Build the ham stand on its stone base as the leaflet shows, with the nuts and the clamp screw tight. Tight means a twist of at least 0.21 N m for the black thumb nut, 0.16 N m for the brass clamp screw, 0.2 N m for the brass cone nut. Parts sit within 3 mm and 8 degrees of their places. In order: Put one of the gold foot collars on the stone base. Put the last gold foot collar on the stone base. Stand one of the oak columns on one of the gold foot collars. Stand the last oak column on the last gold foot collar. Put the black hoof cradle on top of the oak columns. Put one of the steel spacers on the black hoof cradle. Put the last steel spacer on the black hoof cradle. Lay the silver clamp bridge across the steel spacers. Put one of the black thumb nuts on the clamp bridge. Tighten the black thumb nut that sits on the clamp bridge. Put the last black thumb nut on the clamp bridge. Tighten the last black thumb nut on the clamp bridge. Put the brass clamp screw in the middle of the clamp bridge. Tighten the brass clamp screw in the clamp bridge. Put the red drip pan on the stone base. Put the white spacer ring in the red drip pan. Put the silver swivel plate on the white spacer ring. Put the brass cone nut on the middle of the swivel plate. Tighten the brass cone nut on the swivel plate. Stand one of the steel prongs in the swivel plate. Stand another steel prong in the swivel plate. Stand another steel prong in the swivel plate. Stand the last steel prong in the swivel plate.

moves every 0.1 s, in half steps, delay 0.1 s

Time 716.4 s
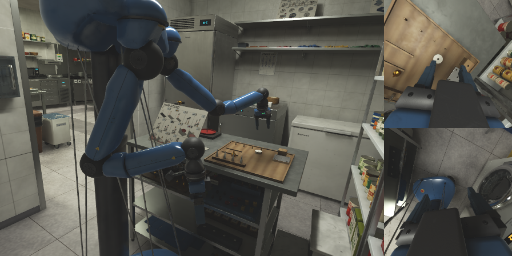C515 R508619413515599499502499400094e421577418 L617589590520596519597482486058e534551550

L492556492510536508500
L494556492510534508500
L494554492510534508500
L494554490510534508500
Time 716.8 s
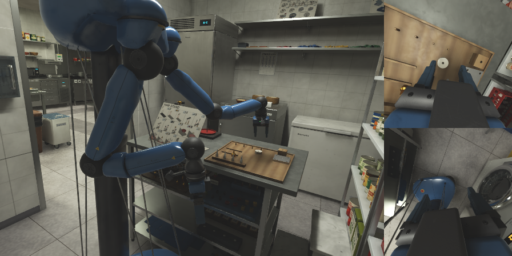C515 R508619413515599499502499400094e421577418 L616601588520596521591490459058e530555548

L496550492510532508500
L494550492508526506500
L496546494506520504500
L496538496504512502500
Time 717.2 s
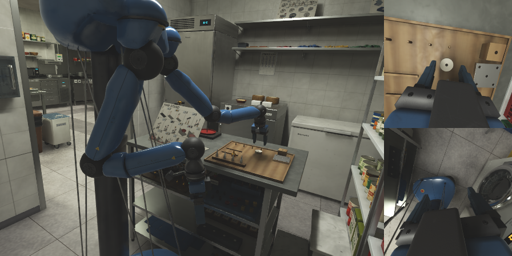C515 R508619413515599499502499400094e421577418 L615613586520595523580498440058e528558546

L498528498
L498514500500502500500
hold
L500500500
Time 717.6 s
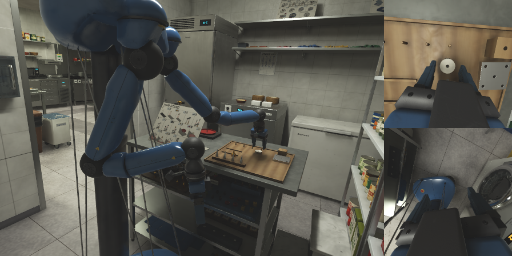C515 R508619413515599499502499400094e421577418 L614618586520595523577499436058e528559545

hold
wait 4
L502516502502500500500
L504534502
L502538500
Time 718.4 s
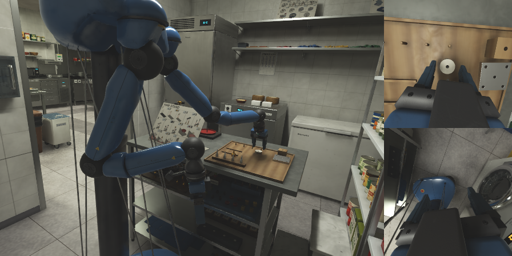C515 R508619413515599499502499400094e421577418 L615619586520595524577500436058e528559545

L502530500
L500516500
hold
hold
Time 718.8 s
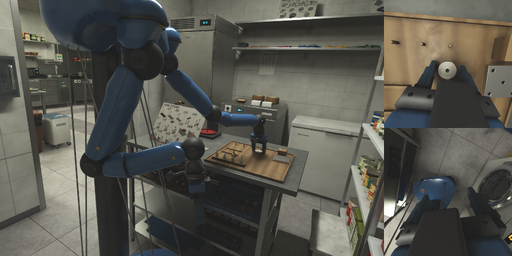C515 R508619413515599499502499400094e421577418 L615626586520595524577500436058e529558545

L500500500
hold
hold
L500498500500500502500
hold
